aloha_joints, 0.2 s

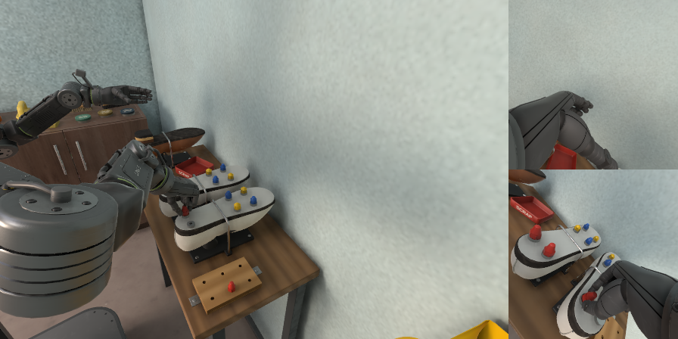R joints 87 68 -109 134 37 -63 77, 439 -217 137, 0 0 -100, 100 8 0, 5, tips 13 27 104, 13 52 106, 5 38 53, -9 36 47, -18 35 43. L joints -4 38 5 134 38 -38 96, 496 202 301, 51 -85 -9, -86 -52 2, 81, tips 13 10 103, 18 -89 104, 3 -89 105, -11 -90 102, -24 -88 86. Torso joints 749. Base. Camera 238 -736 592, 53 66 -53, 79 -61 3
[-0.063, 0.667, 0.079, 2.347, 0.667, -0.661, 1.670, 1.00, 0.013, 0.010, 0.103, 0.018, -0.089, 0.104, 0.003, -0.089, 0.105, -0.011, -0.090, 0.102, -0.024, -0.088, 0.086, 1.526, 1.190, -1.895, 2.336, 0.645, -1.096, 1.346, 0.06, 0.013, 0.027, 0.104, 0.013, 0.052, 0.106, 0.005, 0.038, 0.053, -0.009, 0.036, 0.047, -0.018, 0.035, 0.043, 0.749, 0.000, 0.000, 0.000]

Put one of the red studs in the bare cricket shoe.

[-0.062, 0.667, 0.079, 2.347, 0.667, -0.661, 1.670, 1.00, 0.013, 0.010, 0.103, 0.018, -0.089, 0.104, 0.003, -0.089, 0.105, -0.011, -0.090, 0.102, -0.024, -0.088, 0.086, 1.529, 1.201, -1.898, 2.332, 0.657, -1.060, 1.296, 0.09, 0.013, 0.026, 0.104, 0.013, 0.053, 0.106, 0.005, 0.037, 0.054, -0.009, 0.036, 0.046, -0.018, 0.035, 0.043, 0.749, 0.000, 0.000, 0.000]
